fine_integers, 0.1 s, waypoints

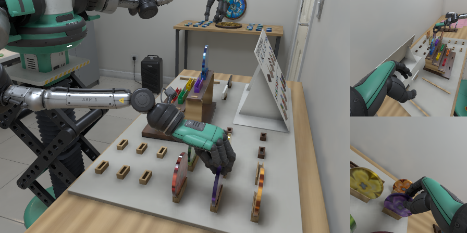R 689 -315 112, 37 0 -93, 93 1 37, 6, tips 15 35 125, 24 56 126, 6 55 126, -10 41 66, -21 39 60. L 501 429 315, -22 -31 -92, -82 57 0, 40, tips 15 -19 125, 23 -74 125, 6 -74 125, -10 -40 66, -22 -39 59. Base. Camera 751 -827 501, -28 84 -46, 95 31 1
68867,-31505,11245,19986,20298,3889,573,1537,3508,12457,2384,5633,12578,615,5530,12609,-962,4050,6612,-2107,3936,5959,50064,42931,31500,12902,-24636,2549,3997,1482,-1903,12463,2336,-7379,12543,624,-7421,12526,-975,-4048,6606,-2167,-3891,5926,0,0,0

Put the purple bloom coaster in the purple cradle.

68867,-31505,11645,20021,20247,3886,0,1737,5809,11657,2184,4733,12178,515,4330,12009,-962,4050,6324,-2105,3936,5670,50110,42869,31551,12866,-24676,2548,4021,1470,-1877,12460,2334,-7384,12541,621,-7425,12522,-976,-4055,6569,-2150,-3892,5930,-5,47,3
